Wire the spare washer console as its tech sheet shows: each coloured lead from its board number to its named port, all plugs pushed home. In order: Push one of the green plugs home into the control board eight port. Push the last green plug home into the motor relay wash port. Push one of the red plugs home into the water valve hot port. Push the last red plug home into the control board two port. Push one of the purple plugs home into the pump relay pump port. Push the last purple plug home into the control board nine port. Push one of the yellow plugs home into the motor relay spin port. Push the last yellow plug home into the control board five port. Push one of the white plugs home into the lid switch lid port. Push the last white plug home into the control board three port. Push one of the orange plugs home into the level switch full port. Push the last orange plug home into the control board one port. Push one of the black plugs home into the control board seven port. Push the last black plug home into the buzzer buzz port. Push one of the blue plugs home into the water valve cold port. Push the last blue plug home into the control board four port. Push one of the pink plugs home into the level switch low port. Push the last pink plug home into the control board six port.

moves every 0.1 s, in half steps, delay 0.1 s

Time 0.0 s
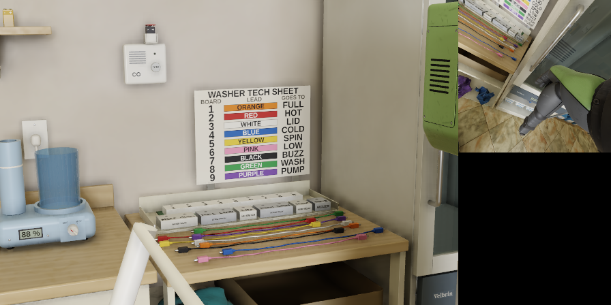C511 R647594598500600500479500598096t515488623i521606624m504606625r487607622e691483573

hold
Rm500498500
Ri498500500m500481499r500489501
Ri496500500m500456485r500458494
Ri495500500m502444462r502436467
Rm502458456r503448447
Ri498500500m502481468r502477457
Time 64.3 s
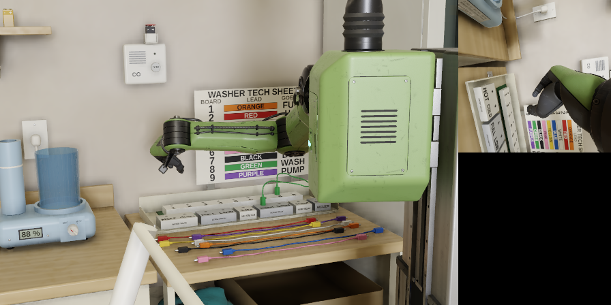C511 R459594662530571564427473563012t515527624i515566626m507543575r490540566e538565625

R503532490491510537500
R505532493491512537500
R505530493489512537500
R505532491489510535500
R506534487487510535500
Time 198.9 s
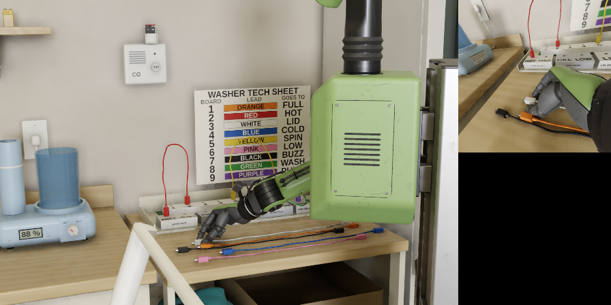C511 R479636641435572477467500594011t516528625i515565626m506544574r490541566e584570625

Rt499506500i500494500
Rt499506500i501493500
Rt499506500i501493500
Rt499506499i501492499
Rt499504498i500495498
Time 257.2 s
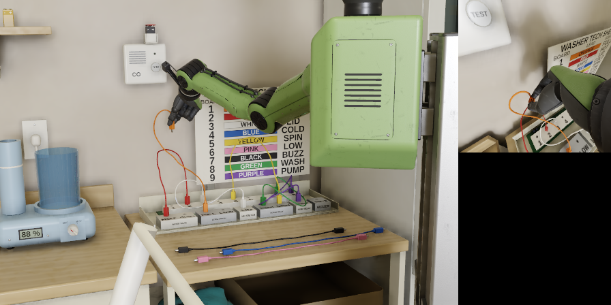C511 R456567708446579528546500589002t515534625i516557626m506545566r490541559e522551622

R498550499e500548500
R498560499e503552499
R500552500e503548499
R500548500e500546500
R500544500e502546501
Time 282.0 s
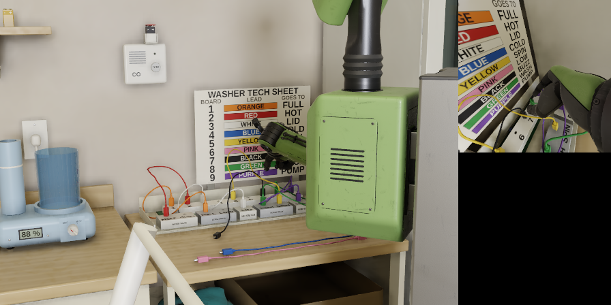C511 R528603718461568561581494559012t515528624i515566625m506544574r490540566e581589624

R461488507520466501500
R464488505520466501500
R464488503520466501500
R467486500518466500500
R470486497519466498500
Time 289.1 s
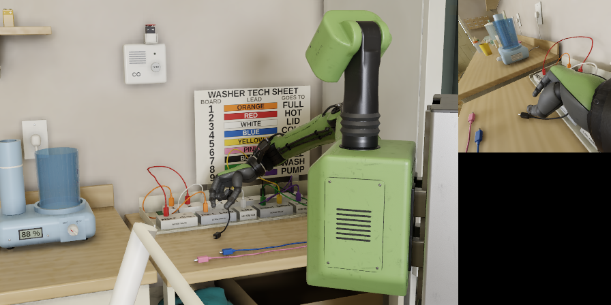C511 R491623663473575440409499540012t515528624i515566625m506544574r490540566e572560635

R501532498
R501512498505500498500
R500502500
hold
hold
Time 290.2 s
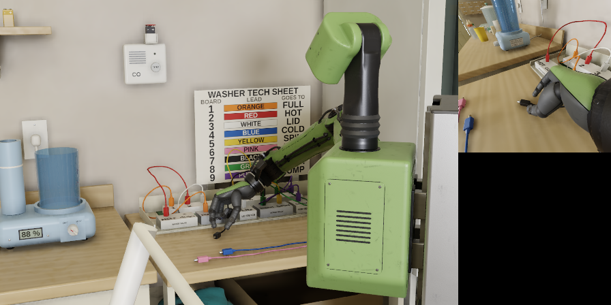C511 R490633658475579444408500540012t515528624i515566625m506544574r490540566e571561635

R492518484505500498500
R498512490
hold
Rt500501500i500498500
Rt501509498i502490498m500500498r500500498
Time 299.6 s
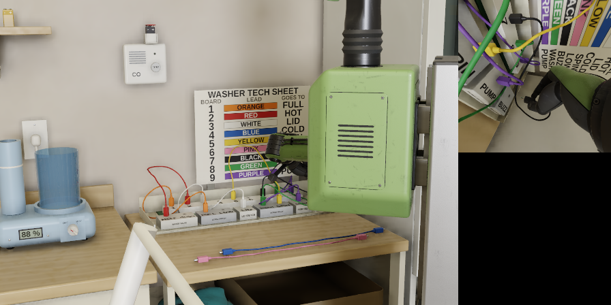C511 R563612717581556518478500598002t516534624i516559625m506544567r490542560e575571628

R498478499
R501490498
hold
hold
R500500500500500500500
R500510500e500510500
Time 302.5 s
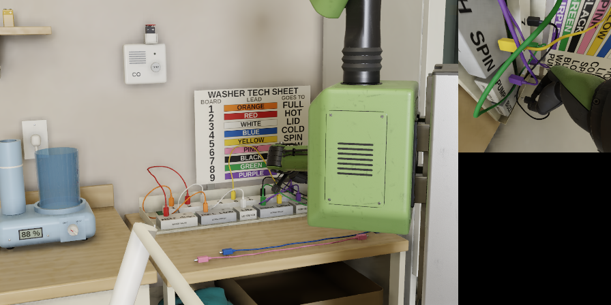C511 R563619717583550526469502595002t516534624i516559625m506544567r490542560e579578627

R502520505502488501500
R502516520500486500500
R502504531500486500500
R501492529t501505499
R503484519
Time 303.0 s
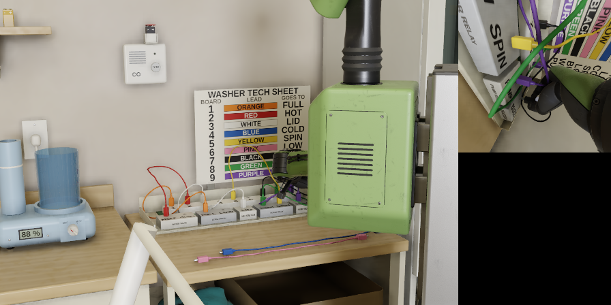C511 R563622721580549535460500592002t516534624i516559625m506544567r490542560e580578627

R500482500500506500500
R496484483500512500500
R496488474500514500500
R499494478500510500500
R499498487500506500500
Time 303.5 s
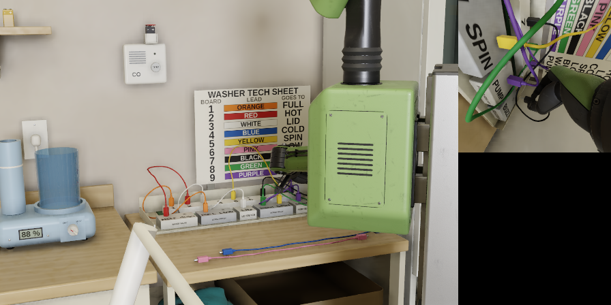C511 R563619719582549529467500594002t516535624i516559625m506544567r490542560e579577627

hold
hold
R500498500
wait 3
R500502496501498498500
R499506491499498497500
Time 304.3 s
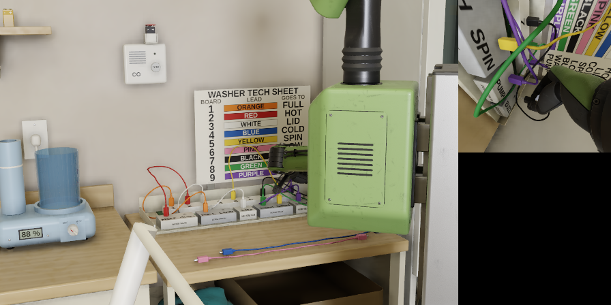C511 R563618718582549528468500595002t516535624i516559625m506544567r490542560e579577627

R498510488499498497500
R499512491
R500512496500498500500
R500512500500496500500
R500508504500496500500
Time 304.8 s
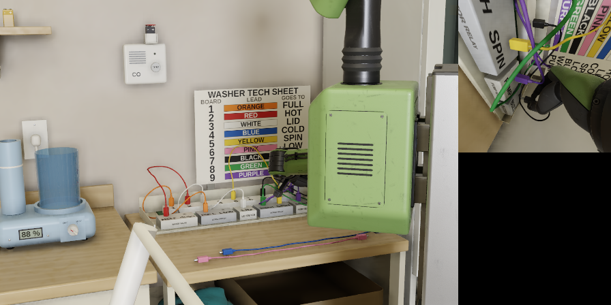C511 R563621716582549529466501594002t516535624i516559625m506544567r490542560e581578627

R502504505500496500500
R500500506
R500500504500498500500
R501504503500496500500
R500508500
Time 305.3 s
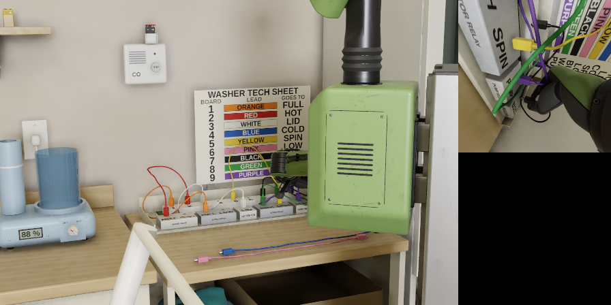C511 R563622717582549531464501593002t516535624i516559625m506544567r490542560e581578627

R500508500500496500500
R500506500
hold
R502504501t501506498i501494498m500500499
Rt501507498i501493498r500500499
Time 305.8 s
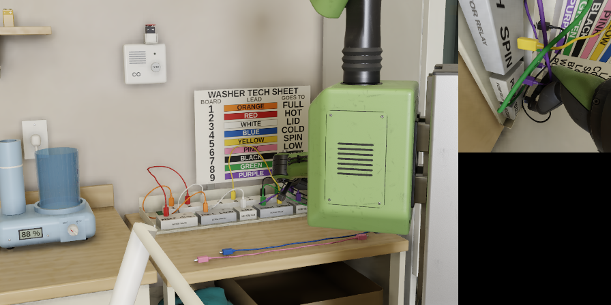C511 R563623717581549533461501592002t516535624i516559625m506544567r490542560e582578626

Rt501508497i501492497m500500498r500500498
Rt501509497i501491497m500500497r500501497
Rt502510497i502490497
Rt502511497m500501498
Rr500500499
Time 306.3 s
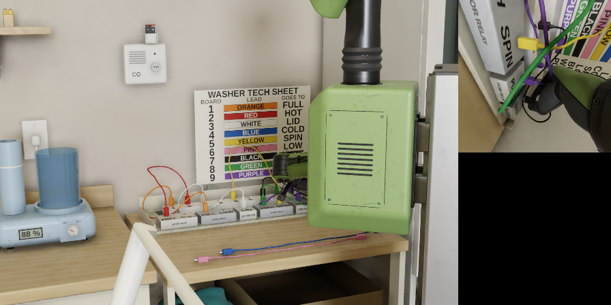C511 R563623717581549533461501592001t515535624i516559625m506544564r490543557e582578626

Ri501489496
hold
R500500500
R500498500
R500494500
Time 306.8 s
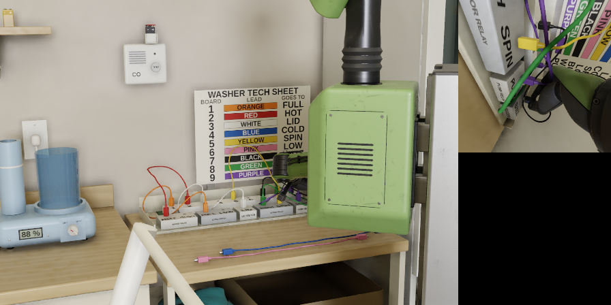C511 R563623717581549533461501592001t515536624i516559625m506545563r490543556e582578626

R500490500500502500500t502507498i501493498
R500484500500506500500t501504499i500496499m500500501r500500501
R500480500500508500500m500499502r500499502
R500486500
R500492500m500499502r500499502
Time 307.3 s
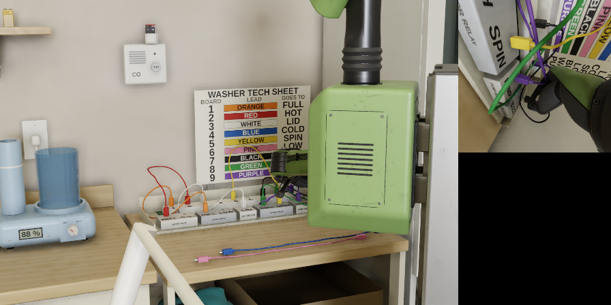C511 R563620717582548530465501594002t516535624i516559625m506544564r490542557e580578627

hold
hold
hold
R500496500
R500486500e500488500
R500472500e500472500
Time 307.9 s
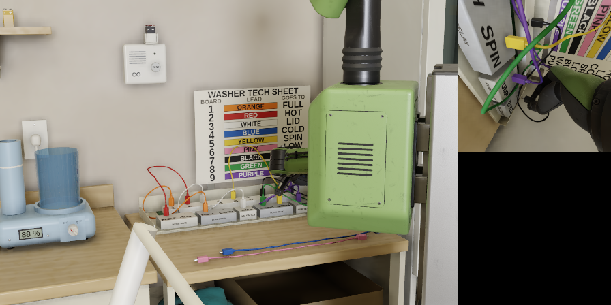C511 R563619718582548530465501594001t516535624i516559625m506544566r490542559e580577627

R501458498e500458500
R502448496e500452500
R501438498e501448503
R501440498e499450502
R501450498e500452500
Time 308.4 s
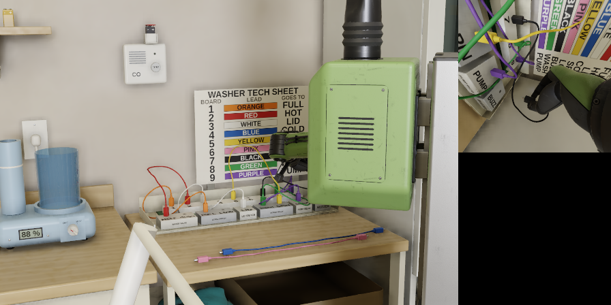C511 R563605718583548530466501594001t516535624i516559625m506544566r490542559e580564627

R501454498e500454500
R501452498e500454500
R501450498t499504498m500500501r500500501e500452500
R501450498e500452500
R501450498e500452500
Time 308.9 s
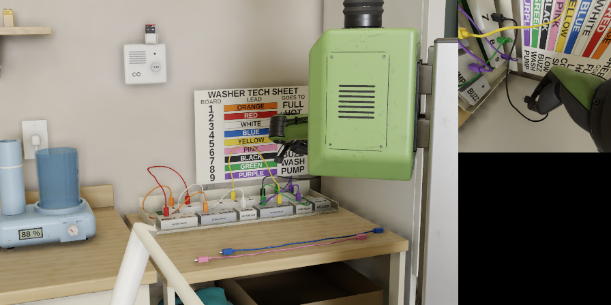C511 R563593718583548530466501594001t516535624i516559625m506544566r490542559e580552627

R501452498e500454500
R501460498e501456498
R501474498e501466498
R501490498
R500498500
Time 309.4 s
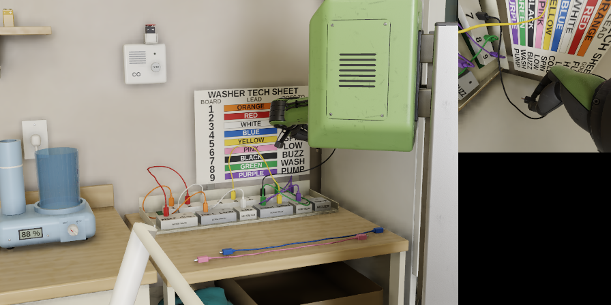C511 R563585717582548530465501594001t515535624i516559625m506544567r490542560e580543627

hold
hold
hold
R481504494500486496500
R463510489499470493500
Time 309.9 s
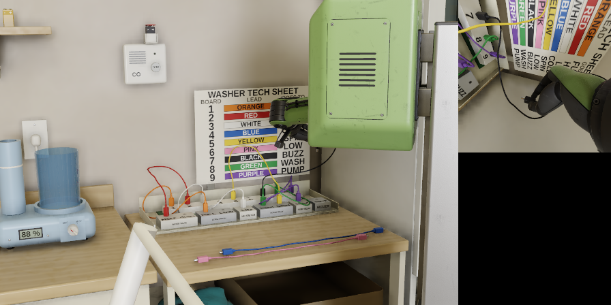C511 R562585717582548533462502593001t515535624i516559625m506544567r490542560e581543627

R452518484499462491500
R452520480497462492500
R451524473494464493500
R452526469494464493500
R460524470493470495500
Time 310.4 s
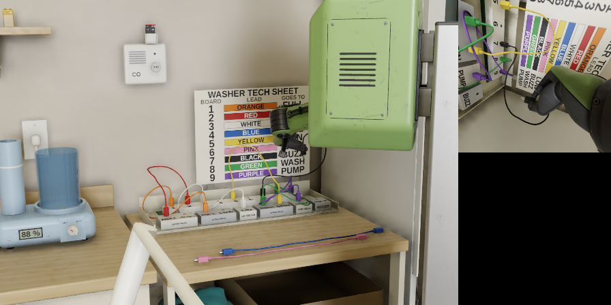C511 R549591712570544557434508575001t515535624i516559625m506544567r490542560e587541626

R471518477495478496500t501505499i501494498
R484510487t501504499i501495498
R495504496500496500500
hold
R499500502500500500500
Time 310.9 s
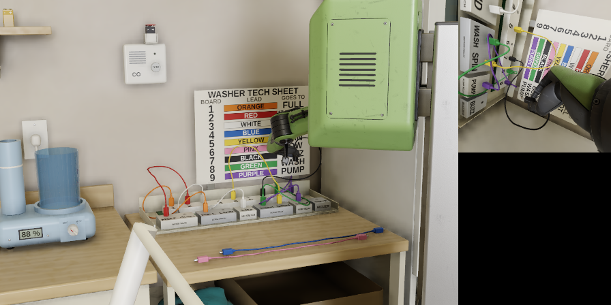C511 R545593710565544563427511568002t516534624i516559625m506544567r490542560e589540626

R498500499
R498500499
B500500499
B500500489
B500500471
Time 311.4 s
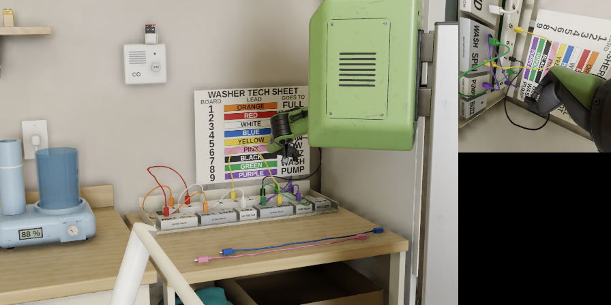C511 R547593710565544562428511568002t516534624i516559625m506544567r490542560e590540625

R504500500 B500500454
B500500448
B500500455
B500500472
hold
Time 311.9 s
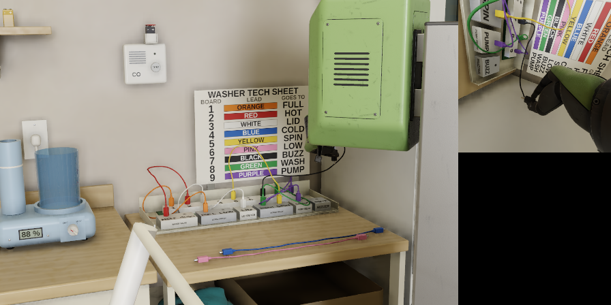C511 R579593710574544551439511578002t516534624i516559625m506544567r490542560e607540620

R492498500
hold
hold
hold
hold
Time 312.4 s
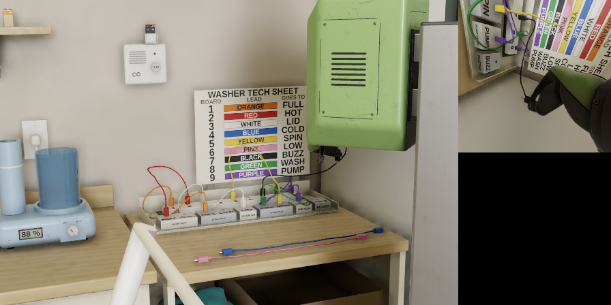C511 R577593710574544552439511578002t516534624i516559625m506544567r490542560e607540620

hold
R491516512498486501500
R485532527493470502500
R482542531493462504500
R481540528493462504500t500506499i501494499r500500499
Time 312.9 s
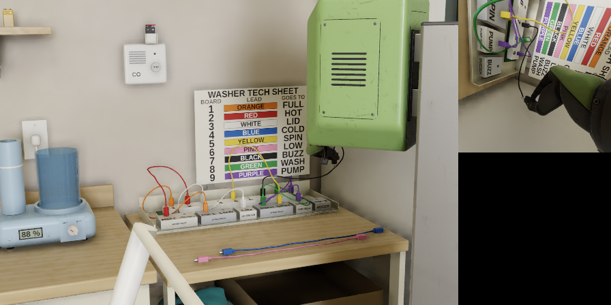C511 R575599715564547561426513567002t516534624i516559625m506544567r490542560e607542619

R482536522495462505500t500507498i501493498m500500499
R482534516497460505500t500506499i501494499
R483530510499460506500t500504499i500495499
R484528506499462506500
R485524502501462506500m500500501
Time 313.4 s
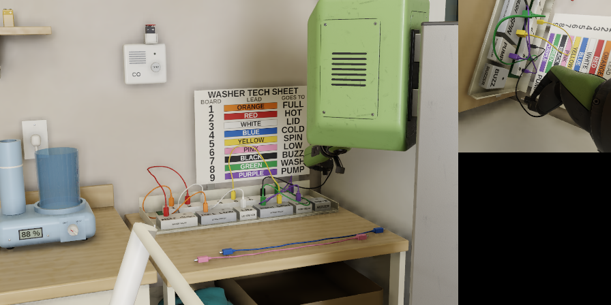C511 R569607719538551577408510538002t516534624i516559626m506544566r490542559e607546618

R484524496502462507500i501495498
R486524490504462507500
R489524485506464508500
R492534484506474508500
R493538486504488507500
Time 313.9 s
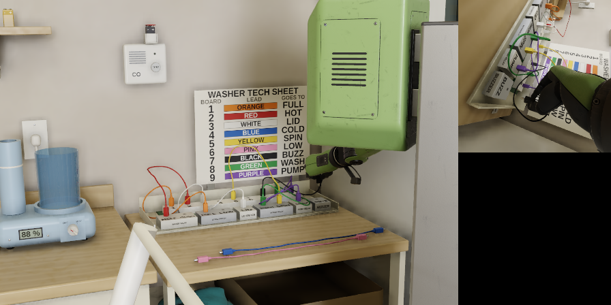C511 R565614717509549587400504508002t516534624i516558625m506544567r490542559e605551615

R492528490503496505500
hold
hold
hold
hold
hold
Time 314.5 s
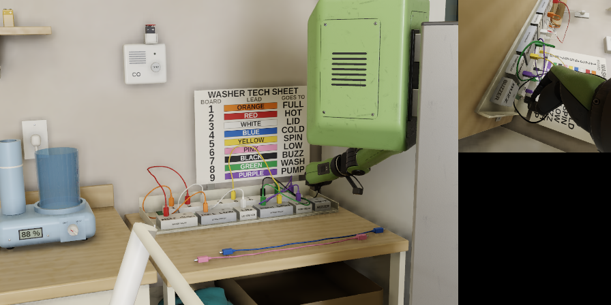C511 R564618716506548588400501507002t516534624i516558625m506544567r490542559e603555614

hold
R502508499504496499500
R503518497508494500500
R501522496
R498518500502502500500
R498514500500504500500
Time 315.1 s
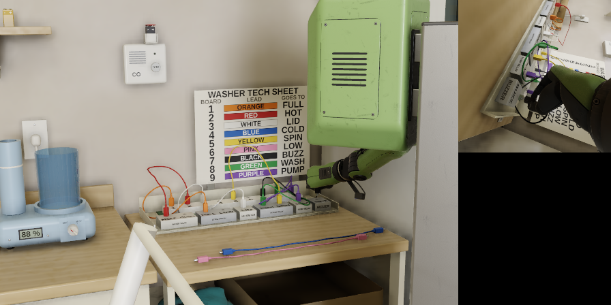C511 R565621716504545589400501504002t516534624i516558625m506544567r490542559e599559613

R498512500500504500500
R500510500
R502510499500502498500
hold
Rt502506498
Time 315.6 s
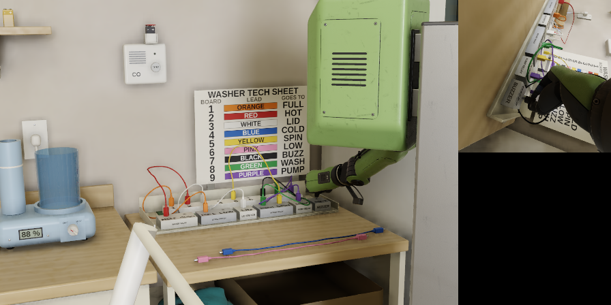C511 R565624716507544590400502507002t515534624i516559625m506544567r490542559e597560613

Rt502507498i501493498m500500499
Rt502508498i501492498m500501498r500501499
Rt502509498i501491497r500501498
Rt503510497i502490496m500501498
Ri502489496m500500498r500501498
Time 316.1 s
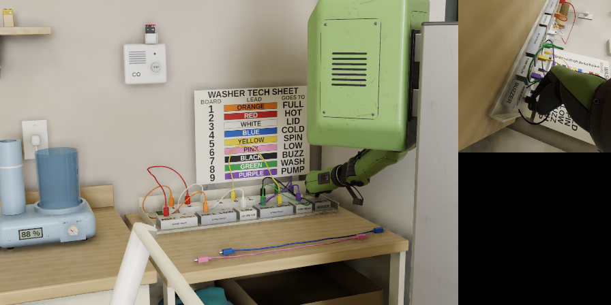C511 R565624716507544589400502507001t515535624i516558625m506545565r490542557e597560613

hold
Rt502514495i502486495
R502506500500502500500t503524490i504477489m500500501r500499501
R504510501500504500500t505532485i506469484
R504512501i506468483m500500499
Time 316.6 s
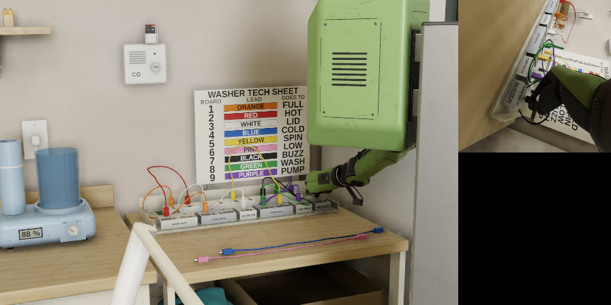C511 R565624716508544590400501508000t515537623i517558625m507545564r490542557e596561613

R506514499498504500500m500500499r500501499
R506512499i506468483
hold
hold
hold
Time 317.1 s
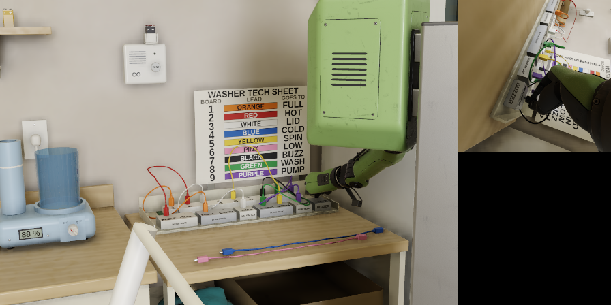C511 R565625716509544589400501509000t514537623i516558625m507545563r490543556e595561613

R508514502498504500500
R510520502498506500500
R510522502498508500500
R512522501
R511520499499500498500
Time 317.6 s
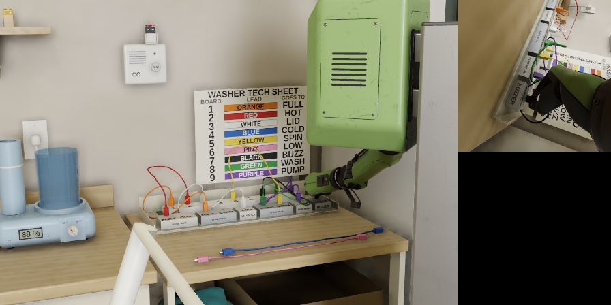C511 R565626716511544589401500512000t514537623i516559625m507545563r490543556e593562613

R512518493499496498500t508530485i507468483m500500499
R511516497
R512514503497504497500
hold
hold
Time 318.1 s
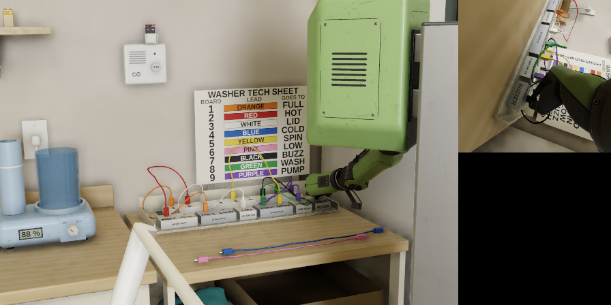C511 R565626716510544589401501511000t515538623i516559625m507545562r490543556e593562613

hold
hold
hold
R506510501500500500500t504515494i503483493
R503504503500496500500t501500500i500499500
R501500504500496500500t500499500i500501500
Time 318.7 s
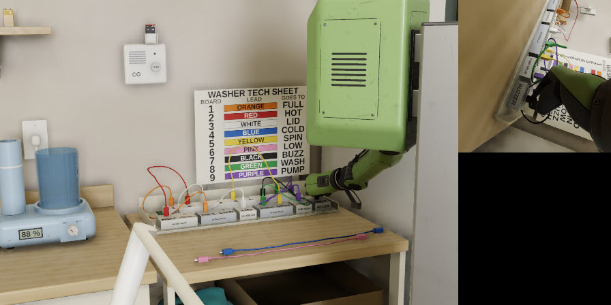C511 R565626716509543590401500510000t515537623i516559625m507545562r490543556e594562613

R500492502500496498500t500498500i500502500
R502476492497490497500t500497500i500503500
R502462476493480494500t500493500i500505500m500500502r500499502
R489456460492472492500t500493501m500499507r500499505
R475458453492466490500i499502500m500499505r500499505
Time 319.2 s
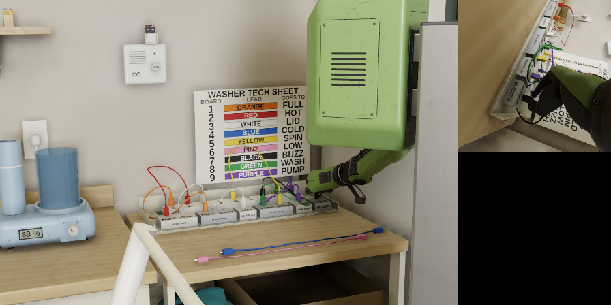C511 R565621713502546589400504500008t515532623i516565626m507545563r490543557e605555613

R460466455497464495500m500498505r500499505
R456476460503462503500m500500505r500499505
R458478463508462508500r500499504
R462476464510464511500m499501504r500499503
R462474462510464511500
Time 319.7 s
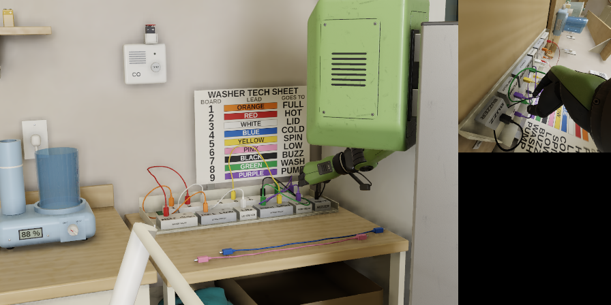C511 R554613703473544586405504468012t514528624i515566626m507543572r490541565e610548614

R465472458511464513500m500500502
R467470457511464513500
R472470456511466513500m500500501
R473462458514466512500
R471452460514464510500
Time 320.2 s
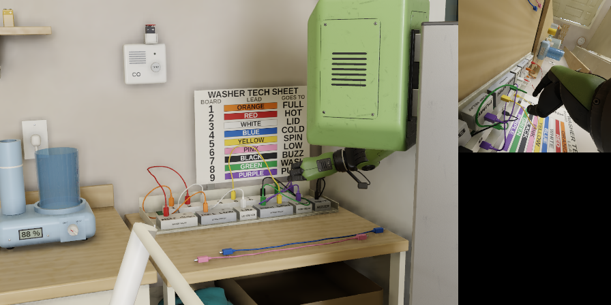C511 R544606692444531576419499441012t514528624i515566626m506543574r490540566e610547614

R465438465514464503500
R460430470513464497500
R457434465510464492500
R458444455508464492500
R460458443504462491500
